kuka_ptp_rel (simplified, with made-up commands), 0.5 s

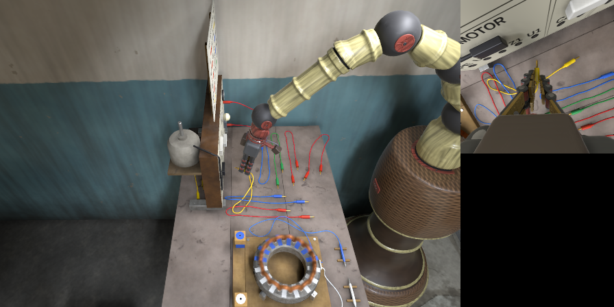R joints -2 31 24 79 -7 34 28, 743 8 78, 21 -6 -98, -36 -93 -2, 9. Torso joints 231. Base. Camera 764 782 984, 3 -68 -73, -100 -1 -3

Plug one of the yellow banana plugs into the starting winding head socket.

PTP_REL {A1 0.85, A2 3.80, A3 -2.09, A4 -4.49, A5 5.52, A6 2.42, A7 -24.17}
GRIP(0.2)
